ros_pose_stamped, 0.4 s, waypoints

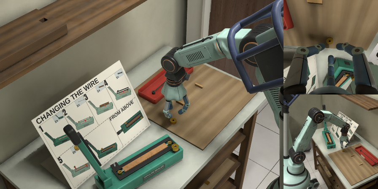R 463 36 84, 0 0 -100, -90 43 0, 36, tips 0 -26 147, 22 12 146, -22 13 146. Base. Camera -242 953 1214, 51 -54 -67, -75 -66 -4
pose: {position: {x: 0.4629, y: 0.0356, z: 0.0836}, orientation: {x: -0.536, y: 0.844, z: -0.002, w: 0.001}}
gripper: {position: 0.0355}
thumb: {thumb_x: 0.0000, thumb_y: -0.0260, thumb_z: 0.1468}
index: {index_x: 0.0219, index_y: 0.0125, index_z: 0.1461}
middle: {middle_x: -0.0224, middle_y: 0.0134, middle_z: 0.1462}
base: {forward: 0.0000, left: 0.0000, turn_left: 0.000}

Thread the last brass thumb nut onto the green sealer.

pose: {position: {x: 0.4664, y: 0.0312, z: 0.0579}, orientation: {x: -0.605, y: 0.797, z: -0.004, w: 0.004}}
thumb: {thumb_x: 0.0000, thumb_y: -0.0269, thumb_z: 0.1461}
index: {index_x: 0.0225, index_y: 0.0131, index_z: 0.1461}
middle: {middle_x: -0.0228, middle_y: 0.0125, middle_z: 0.1466}
base: {forward: -0.0001, left: 0.0002, turn_left: 0.000}
